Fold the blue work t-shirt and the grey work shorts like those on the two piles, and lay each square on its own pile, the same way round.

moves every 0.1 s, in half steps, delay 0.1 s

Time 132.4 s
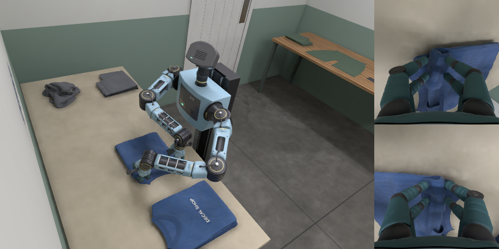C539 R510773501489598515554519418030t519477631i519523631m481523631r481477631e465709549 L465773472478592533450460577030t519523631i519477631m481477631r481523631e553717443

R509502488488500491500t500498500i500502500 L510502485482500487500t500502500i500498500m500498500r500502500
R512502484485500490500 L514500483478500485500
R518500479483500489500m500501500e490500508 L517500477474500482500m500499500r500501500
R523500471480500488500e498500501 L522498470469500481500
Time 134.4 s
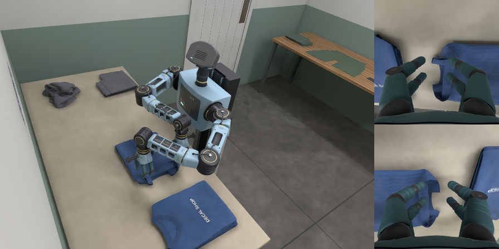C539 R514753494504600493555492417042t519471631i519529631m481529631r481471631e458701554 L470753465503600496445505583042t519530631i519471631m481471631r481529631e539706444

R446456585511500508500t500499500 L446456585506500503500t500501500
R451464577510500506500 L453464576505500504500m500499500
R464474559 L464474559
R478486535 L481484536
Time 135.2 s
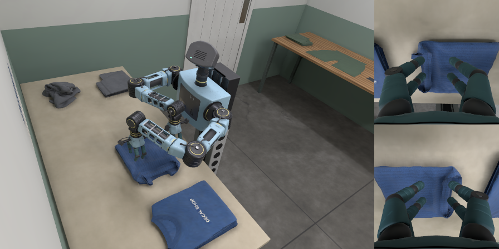C539 R504745510500600500555500417044t519470631i519530631m481530631r481470631e449698562 L460745481500600499445501584045t519530631i519470631m481470631r481530631e528704449

R498500505 Lt500499500i500501500m500501500r500498500
R491500517 L501500506r500499500
R482500533t500499500i500501500 L503504510t500497500i500502500m500502500r500498500
R465502556 L507508517t500494499i500509498m500509498r500491498
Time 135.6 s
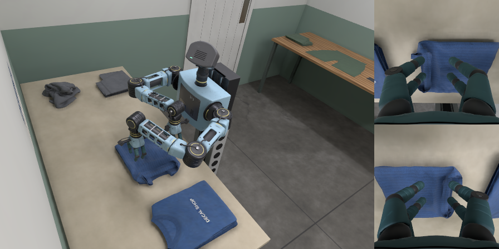C539 R503745511500600500555500417044t519470631i519530631m481530631r481470631e448698563 L460745481500600500445500584043t519530631i519470631m481470631r481529631e528704449

R451504577m500501500r500499500 L510512522t500497500i500504500m500504500r500496500
R440504590i500501500 L515516526t500492498i500513497m500513497r500487497
R437504597t500499500 L518522529t500498501i500501501m500501501r500499501
R438504598m500501500r500499500 L521526530t500494499i500509498m500509498r500491498
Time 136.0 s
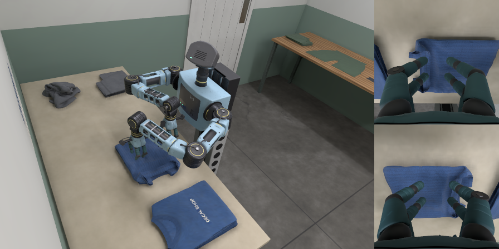C539 R495745522500600499555499417045t519469631i519531631m481531631r481469631e439700576 L461747484500600500445500584028t519523630i519479630m481479630r481521630e528706449

R439506596i500501500m500501500 L523528529t500500501i500498501m500498501r500502501
R443506591e466504612 L525532529
R446506587t500499500i500501500m500501500r500499500e475500612 L526534531i500498501m500497501r500502501e506514499
R451504580 L534542536t500497499i500505499m500505499r500494499e510514497
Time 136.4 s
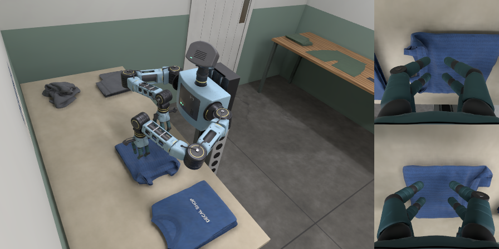C539 R486746535500600499555499417047t519468631i519531631m481531631r481469631e434701590 L464751488500600500445500584026t519522631i519480630m481480630r481520630e529708449

R454502574i500501500m500501500r500499500 L539550538t500497500i500502500m500502500r500498500
R460502563 L543556540t500491497i500512496m500512496r500488496
R466502553i500501500m500501500r500499500 L545560539t500498501i500501501m500501501r500500501
R474502540 L541560537500500500500t500494498i500509497m500509497r500490497
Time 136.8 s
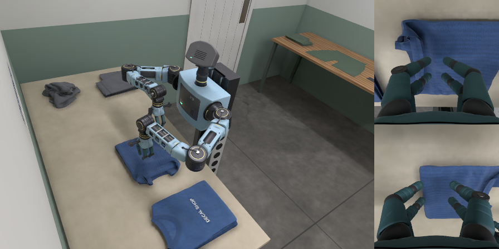C539 R478747549500600499555499417048t519468631i519532631m481532631r481468631e432701610 L471760494500600500445500583014t519516629i519486629m481485629r481514629e532712448

R482502530 L535558531t500501502i500496502m500497502r500504502
L527552519t500501501
R496500509 L524548510
L520540498m500497501
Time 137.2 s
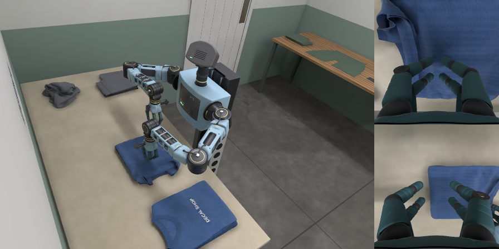C539 R475747553500600499555500417048t519468631i519532631m481532631r481468631e432701616 L476769499500600500445500584016t519516631i519485630m481485630r481515630e534716449

L518534492
L521524484
L521514477
L526508465
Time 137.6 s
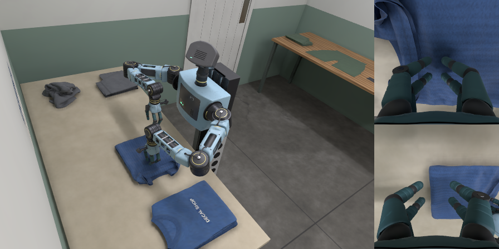C539 R474747553500600500555500417048t519468631i519532631m481532631r481468631e433701616 L479775497500600500445500583018t519517631i519483631m481483631r481517631e537717447

L530504456
L536502446
L542502440
L546500435
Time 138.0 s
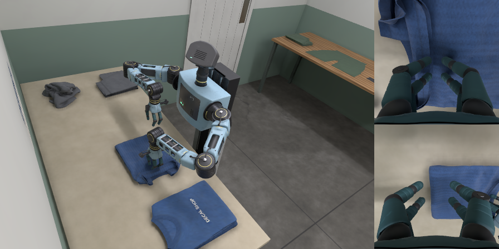C539 R474747553500600500555500417048t519468631i519532631m481532631r481468631e433701616 L484776490500600500445500584018t519517631i519483631m481483631r481517631e546716444

L547500433
L546500434
L543500437
L538500445
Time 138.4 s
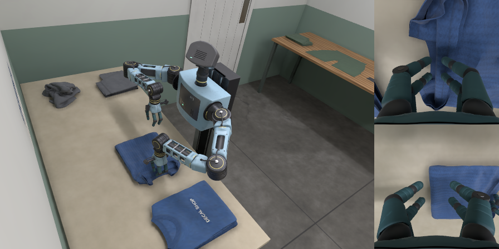C539 R474747553500600500555500417048t519468631i519532631m481532631r481468631e433701616 L491776479500600500445500584018t519517631i519483631m481483631r481517631e558713441

L532500455t500501500
L525500466
L517498477t500503500i500497500m500497500r500503500
L506484485
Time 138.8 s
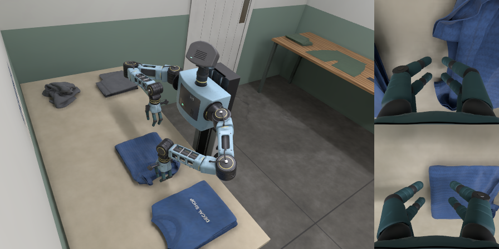C539 R474747553500600500555500417048t519468631i519532631m481532631r481468631e433701616 L496776472500600500445500584019t519517631i519483631m481483631r481517631e565711440

L494468490t500504500i500496500m500496500r500504500
L484450488
L479436487t500504500i500496500m500496500r500504500
L473430485
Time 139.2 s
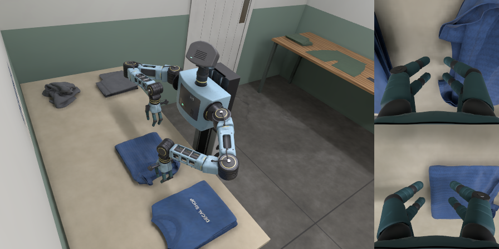C539 R474747553500600500555500417048t519468631i519532631m481532631r481468631e432701616 L495771469500600500445500583027t519521631i519479631m481479631r481521631e565709440

L470432487t500504500i500496500m500496500r500504500
L461438496m500497500r500503500
L450442509t500504500i500496500m500496500r500504500
L435446527
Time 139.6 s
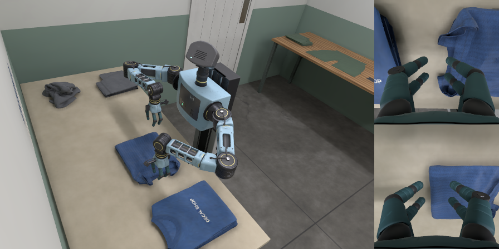C539 R475747553500600500555500417048t519468631i519532631m481532631r481468631e432701616 L489760467500600500445500584035t519526631i519475631m481475631r481525631e559707440

L420448542t500503500i500496500m500496500r500504500e405486514
L406452557t500502500e387486524
L396454569t500503500i500497500m500497500r500503500e374480536
L404460569t500502500e385486541
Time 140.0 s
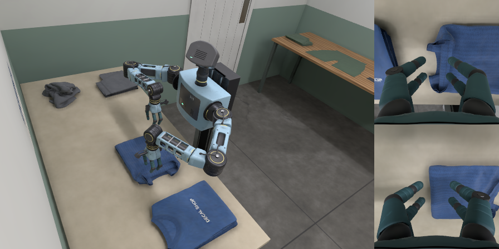C539 R474747553500600500555500417048t519468631i519532631m481532631r481468631e432701616 L476752474500600500445500583042t519529631i519471631m481471631r481529631e542705443

L418468559
L449478540
L475490521
hold
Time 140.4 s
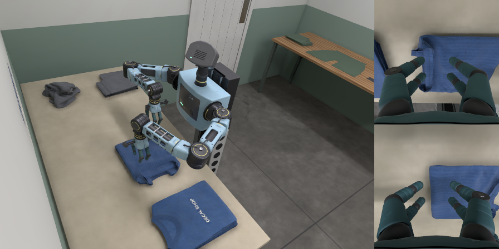C539 R474747553500600500555500417048t519468631i519532631m481532631r481468631e432701616 L463747483501600500445501584044t519530631i519470631m481470631r481530631e530703448

hold
hold
hold
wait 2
L503500498
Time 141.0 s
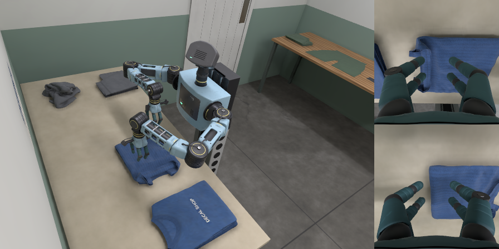C539 R474747553500600500555500417048t519468631i519532631m481532631r481468631e433701616 L463747483500600500445500584045t519530631i519470631m481470631r481530631e530703448

hold
hold
hold
hold
R503506501 L491502517
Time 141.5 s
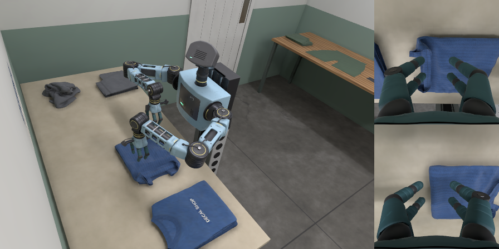C539 R474747553500600500555500417048t519468631i519532631m481532631r481468631e432701616 L463747483500600500445500584045t519530631i519470631m481470631r481530631e530703448

R502514499 L479504532
R502524499499500498500 L461510554
R501532497 L447512570
R503536496 L442516580
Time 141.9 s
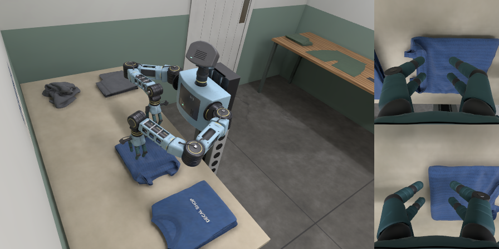C539 R474751553500600500555500417048t519468631i519532631m481532631r481468631e433703616 L458749489500600500445500584045t519530631i519470631m481470631r481530631e524704452

R503536496497500499500 L441518583
R503536498 L443520579
R502534499 L446522576
R502532499497500499500 L450524571
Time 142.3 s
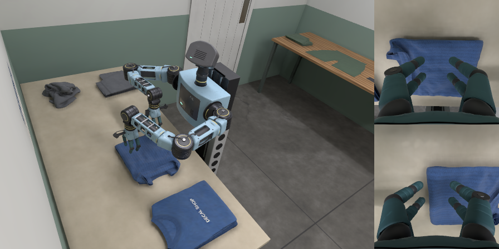C539 R474757552501600499555499417048t519468631i519532631m481532631r481468631e433706617 L448752502501600500445501583045t519530631i519470631m481470631r481530631e513705462

R502532499 L454524566
R502530499497500499500 L459526562
R503528498 L463526557t500499500i500502500m500501500r500498500
R503526498497500499500 L467526552498500501500i500501500r500499500
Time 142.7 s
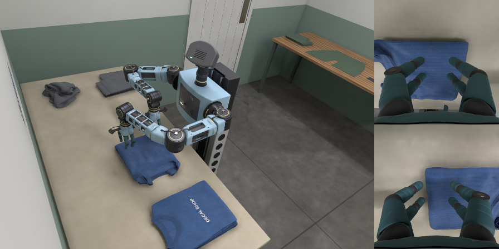C539 R474762552501600498555497417048t519468631i519532631m481532631r481468631e433709618 L440756512501600500445501583044t519530631i519470631m481470631r481530631e505706473

R503524501i500499500m500499500r500501500 L470528549495500498500
R501522502496500497500t500505500i500491499m500492499r500509499 L472528545495500498500t500495499i500508498m500508498r500492498
R500520504495500496500t500504500i500496500m500496500r500504500 L473530542494500497500t500497500i500502500m500502500r500498500
R498520508494500497500t500511498i500484496m500484496r500516496 L476532539494500497500t500493499i500511498m500511498r500489498
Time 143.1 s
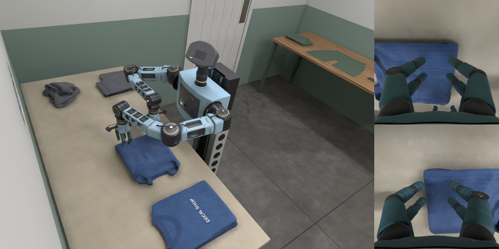C539 R474766552503600496555495417040t519471631i519528631m481528631r481472631e434711620 L435761520503600497445504583036t519527631i519475630m481474630r481525630e500706483

R496520514494500497500t500503500i500499500m500498500r500501500 L477534538494500497500t500501501i500499501m500499501r500501501
R494518515494500497500t500506499i500490498m500490498r500510498 L480536534492500498500t500500501
R494516517t500498502i500504502m500504502r500496502 L482536530i500497501m500497501r500504501
R494512515496500497500t500499501 L488530523495500498500
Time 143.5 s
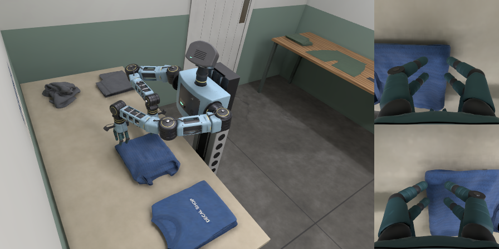C539 R473769554504600493555492417028t519477630i519521630m481521630r481479630e435711624 L432766525505600494445508583035t519526631i519475631m481475631r481525631e498707492

R494510510496500497500r500495501 L493524516
L498514508497500499500
Ri500501500
hold
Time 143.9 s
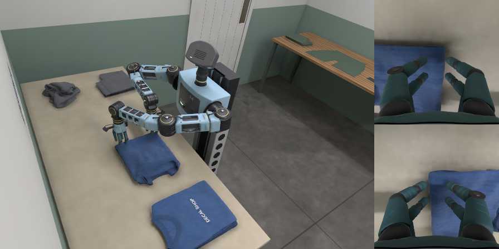C539 R472770556506599491555489417034t519475631i519525631m481525631r481475631e437711629 L430770528506599491445510583035t519526632i519475631m481475631r481526631e496709501

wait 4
R506498499
hold
hold
hold
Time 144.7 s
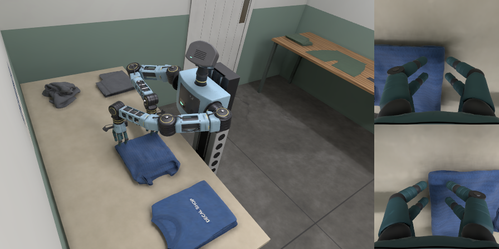C539 R472770556506599491555489417034t519475631i519525631m481525631r481475631e437712629 L430770528506599491445510583035t519526632i519475631m481475631r481526631e496709501

hold
R503510498 L503510498
R506520499 L503520498
R505528497 L503528498
R505528497 L503528498
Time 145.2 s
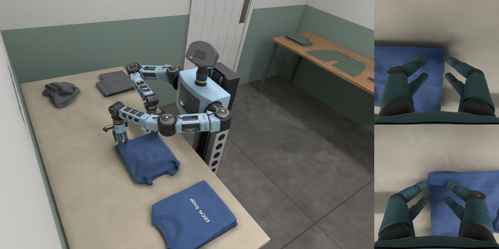C539 R473772556506599491555489417034t519475631i519525631m481525631r481475631e437713629 L430772528506599491445510583035t519526632i519475631m481475631r481526631e496710501

R505526497 L503526498
R505524497 L503524498
R503522498 L504522500
R503520498 L504520500
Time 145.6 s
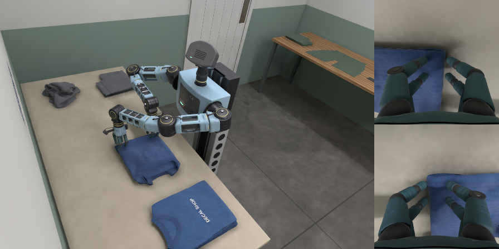C539 R473777555506599491555489417034t519475631i519525631m481525631r481475631e437715628 L430777528506599491445510583035t519526632i519475631m481475631r481526631e497712502

R502518499 L504518500
R502516499 L503516501
R503512501 L503512501i500499500
R502510499 L503508498
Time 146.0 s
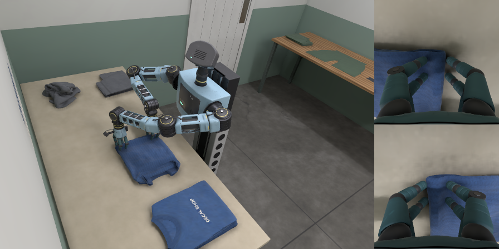C539 R473780555506599491555489417034t519475631i519525631m481525631r481475631e437716628 L430780528506599491445511583035t519526632i519475631m481475631r481526631e497713504

R502506499 L503506498
Ri500501500
Lm500499500
hold
Rt500501500m500499500 Lt500498500r500499500
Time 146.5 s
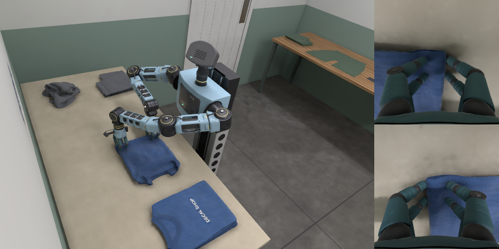C539 R473780555506599491555489417034t519475631i519525631m481525631r481475631e438716628 L430780528506599491445511583035t519526632i519475631m481475631r481526631e497713504

Rt500508498i500489498m500488497r500511497 Lt500493498i500507499m500508499r500492498
Rt500515495i500478493m500477492r500522492 Lt500498500i500502501m500502501r500498500
Rt500519493i500472489m500471488r500528489 Lt500493498i500509498m500509498r500491498
Ri500478491m500479491r500520492 L502504499t500488496i500518494m500518494r500483494
Rt500507498i500488496m500488496r500511497 L502504499t500480492i500529488m500528488r500472488
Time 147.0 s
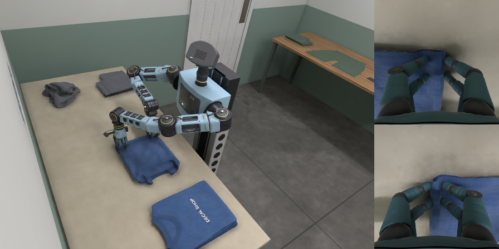C539 R473780555506599491555489417009t519487628i519512627m481512627r481489627e438716628 L430780527506599491445511583026t519520630i519478630m481479630r481520630e497713504

R502502499t500505499i500491498m500490497r500508498 L503504498t500479491i500532484m500531484r500470484
R503502498 Lt500484493i500525487m500526487r500475487
R505504497t500509498i500487495m500486495r500513495 L504502495i500523488m500524487
R504504495t500517493i500476487m500476487r500524487 Lr500477488
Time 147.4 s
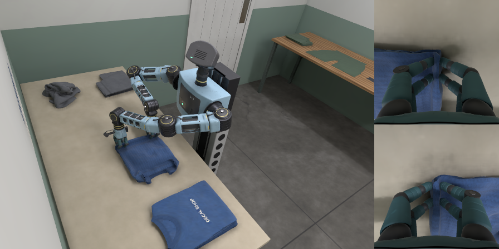C539 R473780555506599491555489417010t519486628i519512628m481512628r481488628e438716628 L430780528506599491445511583005t519511627i519490627m481489627r481510627e497713504

R504504495t500522489i500469481m500469480r500531481 L506504494t500482491i500527484m500529483r500472483
R504504495t500526485i500463474m500463473r500536474 L506504494t500476487i500534476m500536475r500465475
R504504495i500464473m500462472r500536473 L505504493t500475486i500535474m500537473r500464473
R504504495t500526484i500464472m500462470r500536472e496496493 L505504493
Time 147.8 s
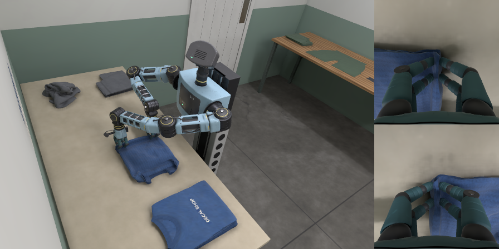C539 R474780554506599491555489417005t519489628i519510628m481511628r481491628e437717627 L431780527506599491445511583004t519510628i519490627m481489628r481510628e497713502

R505504497 L505504493t500475485i500536473m500537472
R505504497m500461470 L505506493r500464472
R506504494 L505506493
hold
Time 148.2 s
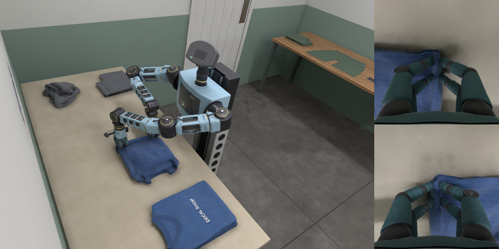C539 R474780554506599491555489417005t519489628i519510627m481511629r481491628e437716626 L431780527506599491445510583004t519510628i519490627m481489628r481510628e497713501

hold
R503506498
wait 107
R503498498 L505498493
R504492495 L508492489
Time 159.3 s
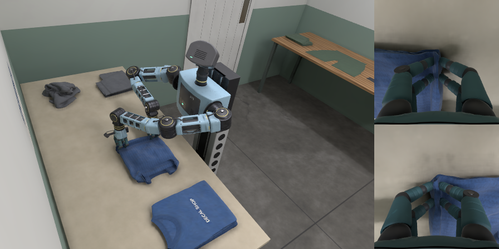C539 R474780554506599491555489417005t519489628i519510627m481511629r481491628e437716625 L431780526506599491445510583004t519510628i519490627m481489628r481510628e497713501

R509480491503500501500 L512480484501500502500
R512468484504500503500 L514468481504500503500
R516456480 L518456479
R519450476504500503500 L519448476504500503500
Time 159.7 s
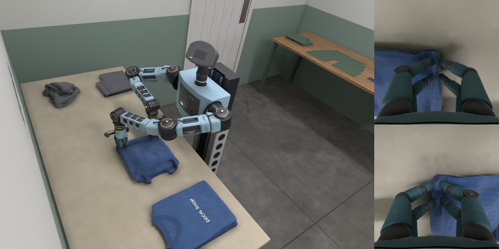C539 R475778553505600492555490417004t519489628i519510627m481511629r481491628e436716623 L432778525505600492445510583004t519510628i519490627m481490628r481510627e498712496

R520444475504500503500 L522442474504500503500
R523438471505500504500 L522438470504500503500
R526432465505500504500 L527432462505500502500
R530426458506500503500 L529424457506500503500
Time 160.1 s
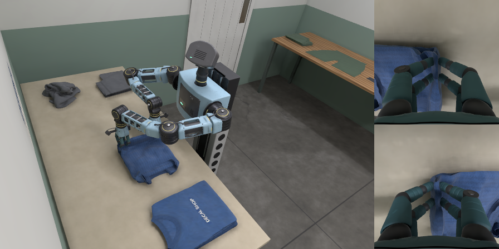C539 R478767548503600494555493417004t519489628i519510627m481511629r481491628e434713612 L435768520503600494445507583003t519510628i519490627m481490628r481510628e500708484

R534420454506500503500 L535418451506500503500
R536414450506500503500 L535412448506500503500
R539410446505500504500e507454400 L539410446505500502500
R541408445505500504500e512448402 L540406444505500502500
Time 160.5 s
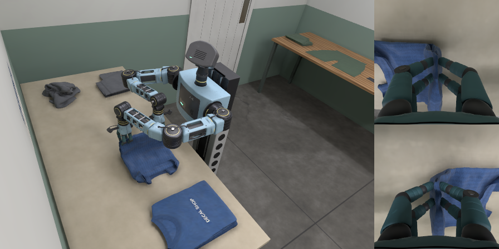C539 R483754540501600498555497416004t519489628i519509627m481511629r481491628e433707597 L440755512501600498445503583003t519510628i519490627m481490628r481510628e505703472

R541408445e515440412 L541406445
R540410448i500464473 L538408445503500501500
R538410449e526420431 L537410447r500463472e535456460
R536412450e530412442 L535410448e534446463
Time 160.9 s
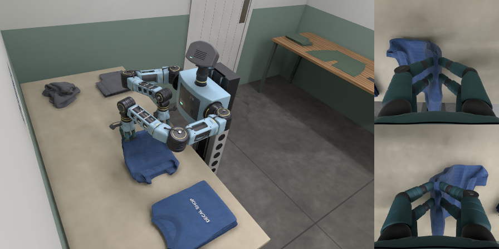C539 R489739531500600500555500416004t519489628i519509627m481511629r481491628e436697583 L446740503500600500445500583003t519510628i519490627m481490628r481510628e511697463

R535412448500500500500e534406449 L538408449e539432467
R537412447e538420449 L538408449e542424472
R537410447e544426451 L538408449e544426476
R538410449e548424459 L535408448e544428480
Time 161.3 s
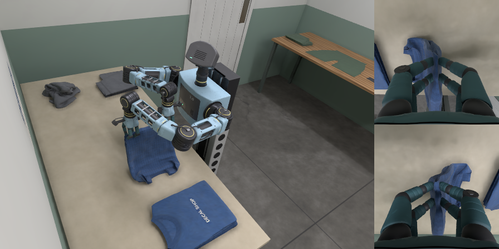C539 R494725523500600500555500416004t519489628i519509627m481511629r481491628e442683574 L452725495500600500445500583003t519510628i519490627m481490628r481510628e518686458

R534414454e549428464 L533412452e541434487
R532416459e547438469 L531414457e537436493
R527420467e547436481 L526418465e532440500
R521424472e543440487 L521422472e529444507
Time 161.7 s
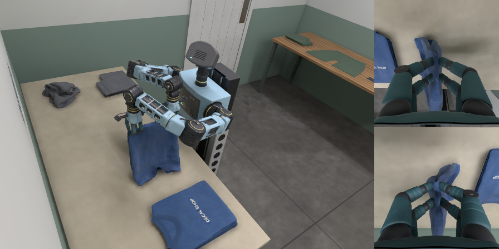C539 R500711515500600500555500416004t519489628i519509627m481511629r481491628e450671569 L457711487500600500445500583003t519510628i519490627m481490628r481510628e525675456

R517428477e541448491 L517428477e523446512
R513432482e538452495 L513432482e520448516
R510438485e537454500 L509436483e515452519
R508442489e532460500 L507440487e508460518
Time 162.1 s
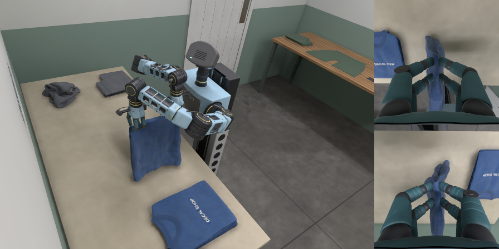C539 R502699511500600500555500416004t519489628i519509627m481511629r481491628e457663568 L460700482500600500445500583003t519510628i519490627m481490628r481510628e529666458

R505452493e525472500 L505450493e505470518
R502462495 L503462496e502478515
R502478499500500500500 L502476499e500486512
R501488502
